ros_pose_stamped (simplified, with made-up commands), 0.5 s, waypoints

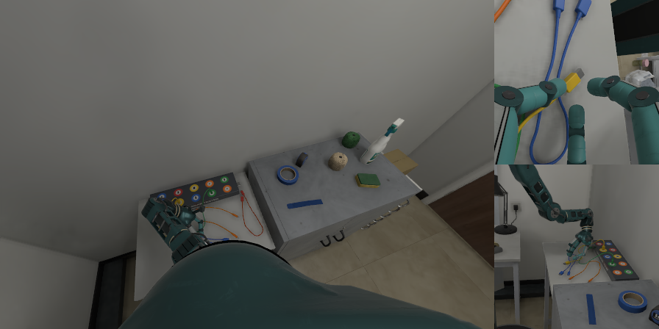R 360 144 51, -57 -31 -76, -75 58 32, 27, tips 0 -21 153, 19 11 153, -19 11 152. Base. Camera 102 -16 860, 59 -14 -79, -23 -97 0
pose: {position: {x: 0.3602, y: 0.1442, z: 0.0514}, orientation: {x: 0.459, y: -0.819, z: -0.005, w: 0.345}}
gripper: {position: 0.0266}
thumb: {thumb_x: 0.0000, thumb_y: -0.0213, thumb_z: 0.1526}
index: {index_x: 0.0190, index_y: 0.0110, index_z: 0.1526}
middle: {middle_x: -0.0187, middle_y: 0.0108, middle_z: 0.1524}
base: {forward: 0.0000, left: 0.0000, turn_left: 0.000}

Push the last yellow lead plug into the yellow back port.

pose: {position: {x: 0.3492, y: 0.1399, z: 0.0426}, orientation: {x: 0.463, y: -0.815, z: -0.002, w: 0.349}}
gripper: {position: 0.0270}
thumb: {thumb_x: 0.0000, thumb_y: -0.0220, thumb_z: 0.1528}
index: {index_x: 0.0192, index_y: 0.0115, index_z: 0.1526}
middle: {middle_x: -0.0183, middle_y: 0.0112, middle_z: 0.1524}
base: {forward: 0.0000, left: 0.0000, turn_left: -0.001}
